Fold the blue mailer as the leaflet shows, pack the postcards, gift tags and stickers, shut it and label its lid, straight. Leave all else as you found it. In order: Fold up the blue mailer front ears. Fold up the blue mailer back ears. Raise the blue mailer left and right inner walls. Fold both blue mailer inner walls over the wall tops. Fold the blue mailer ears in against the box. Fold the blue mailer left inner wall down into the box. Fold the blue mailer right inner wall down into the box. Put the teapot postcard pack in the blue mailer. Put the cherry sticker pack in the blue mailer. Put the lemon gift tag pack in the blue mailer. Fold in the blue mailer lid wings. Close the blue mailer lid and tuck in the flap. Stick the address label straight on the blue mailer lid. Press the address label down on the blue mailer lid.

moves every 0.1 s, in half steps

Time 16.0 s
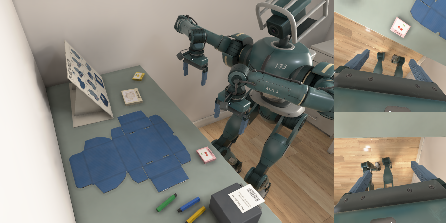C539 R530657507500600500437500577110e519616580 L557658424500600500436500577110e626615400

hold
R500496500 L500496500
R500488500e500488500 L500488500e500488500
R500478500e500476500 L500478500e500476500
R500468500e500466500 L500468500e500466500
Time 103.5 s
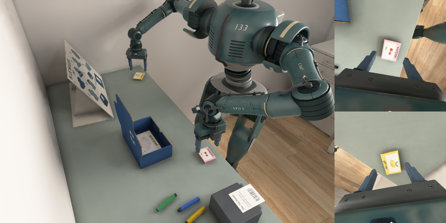C539 R452684576500600500402500518078e509597613 L537684417500600501592500540076e589594375

R496546508 L501546502
R499540506 L501540502
R500532503500500500474 L501534502500500500474
R500524500 L500524500
R502516499 L500516500
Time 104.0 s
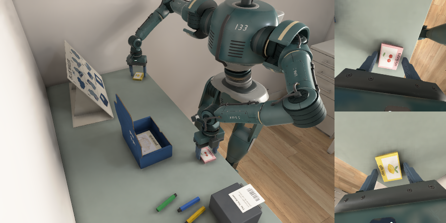C539 R452694577500600500402500519067e504597611 L538694417500600501592500540064e586600376

R500508500
hold
R500494500 L500494500
R500486500e514508505 L500484500
R500472500500500500496 L499472498500500500496
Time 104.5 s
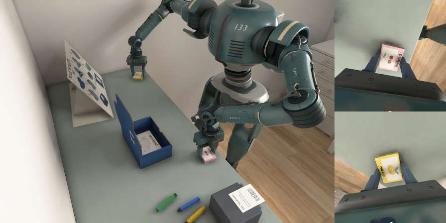C539 R452693577500600500402500519055e504597611 L538694417500600501592500540053e586600376

R500462493 L496462495
R505466456500496500500 L476458471500498500500
R510476416500490500500 L456458443500496500500
R510480393500484500500 L443456426500496500500e498472501
R511478387500482500500 L438454419500496500500e488474504
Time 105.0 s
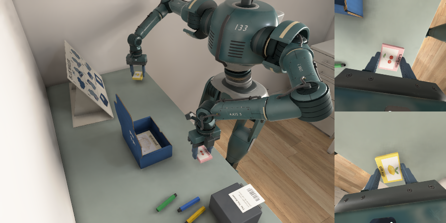C539 R453685561500600500401500512055e500596609 L529682406500600501591500542053e588593375

R513476383500482500500 L437454422498494501500e484480505
R515476379500482500500 L437452422498494501500e478482507
R516478377500480500500 L441456424
R515478372500480500500 L448462434500496500500
R517476368500478500500 L470478463
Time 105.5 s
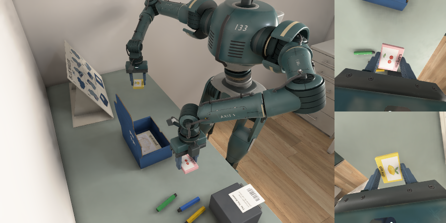C539 R457680530500600500400500495055e477596593 L515671387500600501589500545053e583589377

R519478367500478500500e414486390 L490494487
R519482367499478498500e424484380
R517482368499478498500e439486374
R519484367498478501500e453492368
R517486368498480501500e467494371
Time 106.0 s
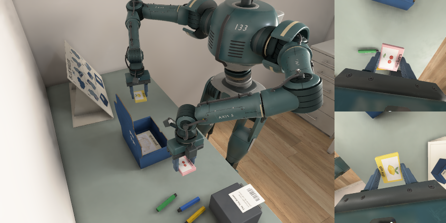C539 R463674489500600501404500473055e458592559 L512669384500600501589500546053e582589377

R517490371500482500500e480496368
R517492375500482500500e492502374
R516496381498484501500e503508383
R515498382497486500500e512506389
R514500390497488500500
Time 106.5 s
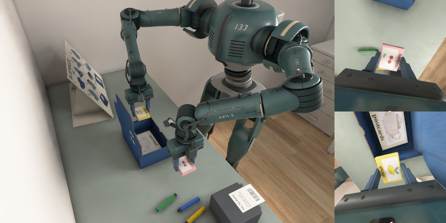C539 R468672455500600501409501458055e457593525 L512669384500600501589500546053e582589377

R512500404498490501500
R506500441
R502500479
hold
hold
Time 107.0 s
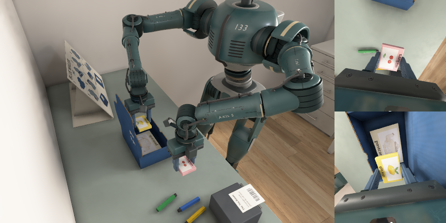C539 R470672441500600500411500454055e460595512 L512669384500600501589500546053e582589377

L500500500
hold
R500504500
R500530500
R500556500
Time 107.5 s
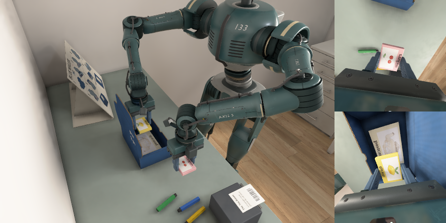C539 R470676441500600500411500454055e460596512 L512669384500600501589500546053e582589377

R500564500
R500558500e508528487
R502544499e506516491
R500532500
R500524500
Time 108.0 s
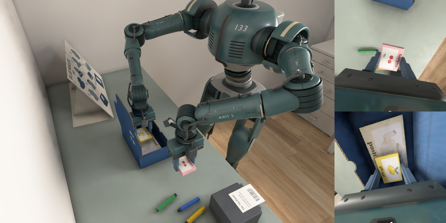C539 R469689441500600500411500454055e462603509 L512669384500600501589500546053e582589377

R500516500500498500511
hold
R500504500500500500500
R500500500
hold
hold
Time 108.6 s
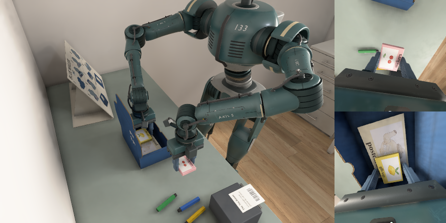C539 R470691441500600500411500454066e462605509 L512669384500600501589500546053e582589377

R500498500 L495500506
R500488500 L472500533
R500472500 L446502565
R500452500 L434504586e423498534
R501436502 L431504595
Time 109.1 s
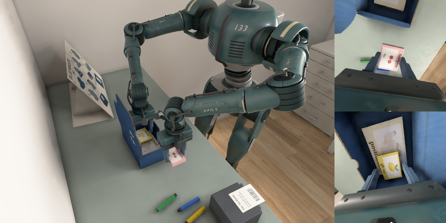C539 R470685441500600500411500453066e462601510 L502670397500600501589499546053e571589382

R502438503 L430506597
R502444509500502500490 L427510593
R494446539496508495500e479466553 L426508585e424514561
R485446573491516492483e474464596 L433506572e432512560
R469438590487522490500 L460504544e462508536
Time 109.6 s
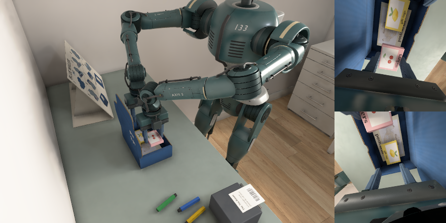C539 R468668449502600496409501459048e457592523 L482672420500600501589499546053e549593397

R455432590487526490500 L488500514
R444428586487526490500 L499498498
R439432582486524488500
R444436579487522490500
R454446569491518492500
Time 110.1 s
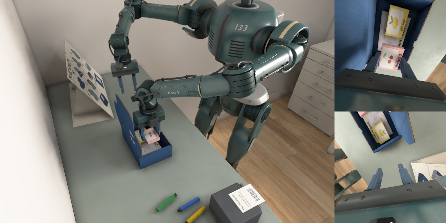C539 R455651471509598482402506479044e458588558 L481672422500600501589500547053e548594399

R474466542496510495500
R489488516499504498500
hold
hold
hold
hold
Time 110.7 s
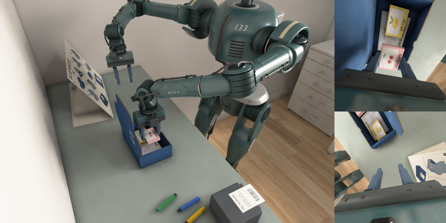C539 R450645479511597479401508486044e460588564 L481672422500600501589500546053e548594399

hold
hold
R500502497
hold
R500500500
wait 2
R491496467496488501500 L500530500
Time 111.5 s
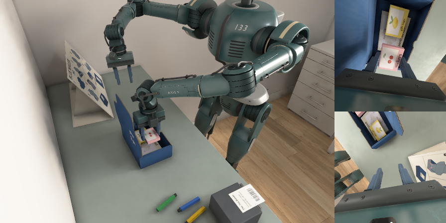C539 R450645478511597478402508484044e460588564 L481672422500600500589500547053e548594399

R478490434493476500500e484488442 L498558501
R474490417491470502500 L498568501
R473488416491470504500 L500560500
R475492419491472504500 L500546500
R478496427492474503500 L500532500
